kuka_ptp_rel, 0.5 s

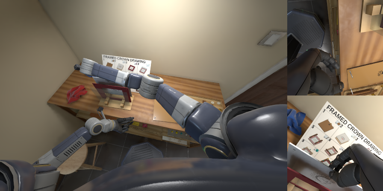R joints -25 72 -59 36 18 -85 80, 613 123 1044, 1 0 -100, 92 -39 1, 0, tips 15 40 124, 24 51 126, 6 51 124, -10 40 58, -21 40 53. L joints 81 44 -130 110 58 -47 139, 321 18 930, 16 -96 -23, 4 -22 97, 32, tips 15 -23 124, 24 -70 125, 7 -70 125, -10 -40 66, -21 -39 60. Torso joints 709. Base. Head -13 57. Camera 102 -14 1557, 52 -12 -84, -22 -97 0

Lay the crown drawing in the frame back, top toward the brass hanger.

R: PTP_REL {A1 -0.16, A2 9.10, A3 4.20, A4 1.41, A5 1.56, A6 -9.19, A7 -5.97}
R: SET_little({little_x -0.3, little_y 0.7, little_z -1.8})
